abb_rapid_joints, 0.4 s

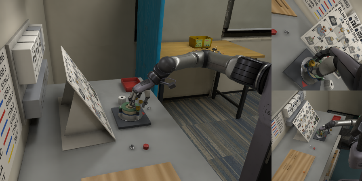R joints 110 114 74 128 -120 -61 37, 389 -406 81, 10 -4 -99, 95 -30 11, 27, tips 13 20 104, 20 59 105, 5 59 105, -8 34 55. Torso joints 662. Base. Camera 872 263 546, -51 -74 -43, -83 56 4
MoveAbsJ [109.7,114.3,73.7,127.8,-120.2,-60.5,37.5], vmax, fine, tool0;
g_MoveTo 26.8;
Set_thumb [12.6,19.8,104.5];
Set_index [19.8,59.3,105.5];
Set_middle [5.3,59.1,105.2];
Set_ring [-8.2,33.9,55.1];
Set_torso [662.2];
Set_base [0.0,0.0,0.0];

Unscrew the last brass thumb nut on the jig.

MoveAbsJ [109.7,95.9,67.2,128.9,-137.3,-95.6,96.9], vmax, fine, tool0;
Set_thumb [12.1,19.4,104.0];
Set_index [19.7,59.5,105.7];
Set_middle [5.3,58.9,104.9];
Set_ring [-8.2,33.9,55.2];
